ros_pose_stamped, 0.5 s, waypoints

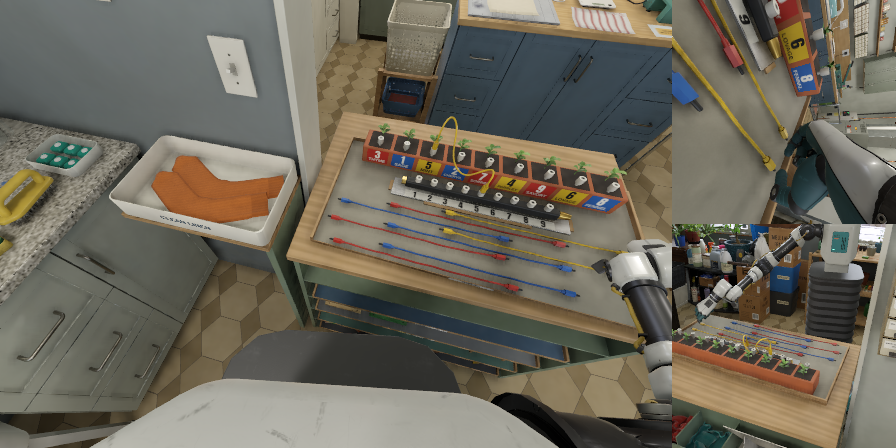R 376 -716 44, -18 -52 -84, 97 -25 -5, 11, tips 17 29 106, 17 66 108, 6 44 74, -10 40 66, -21 39 60. Base. Head 3 57. Camera 61 -2 687, 54 3 -84, 6 -100 0
pose: {position: {x: 0.3755, y: -0.7164, z: 0.0438}, orientation: {x: 0.753, y: 0.593, z: -0.240, w: 0.155}}
gripper: {position: 0.0109}
thumb: {thumb_x: 0.0175, thumb_y: 0.0288, thumb_z: 0.1062}
index: {index_x: 0.0174, index_y: 0.0657, index_z: 0.1078}
middle: {middle_x: 0.0058, middle_y: 0.0437, middle_z: 0.0743}
ring: {ring_x: -0.0096, ring_y: 0.0400, ring_z: 0.0659}
little: {little_x: -0.0214, little_y: 0.0393, little_z: 0.0596}
base: {forward: 0.0000, left: 0.0000, turn_left: 0.000}
head: {pan: 0.057, tilt: 0.994}

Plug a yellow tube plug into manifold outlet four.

pose: {position: {x: 0.3727, y: -0.7211, z: 0.0110}, orientation: {x: 0.750, y: 0.595, z: -0.241, w: 0.157}}
gripper: {position: 0.0110}
thumb: {thumb_x: 0.0176, thumb_y: 0.0285, thumb_z: 0.1064}
index: {index_x: 0.0173, index_y: 0.0659, index_z: 0.1075}
middle: {middle_x: 0.0057, middle_y: 0.0438, middle_z: 0.0746}
ring: {ring_x: -0.0097, ring_y: 0.0399, ring_z: 0.0659}
little: {little_x: -0.0209, little_y: 0.0395, little_z: 0.0597}
